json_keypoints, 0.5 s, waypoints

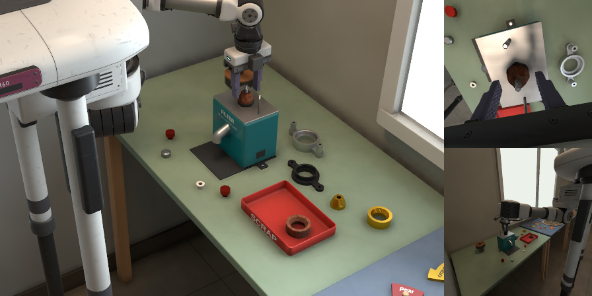R 688 156 194, 0 0 -100, 100 -1 0, 54. Base. Camera -245 -1120 1212, 44 66 -61, 83 -55 2
{"arm": {"points": [688.1, 156.1, 313.8, 651.3, 156.6, 193.8, 724.8, 156.2, 193.8]}, "base": [0.0, 0.0, 0.000]}

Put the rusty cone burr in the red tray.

{"arm": {"points": [688.1, 155.8, 295.1, 663.8, 156.4, 175.1, 712.4, 156.1, 175.1]}, "base": [-0.1, 0.0, 0.000]}
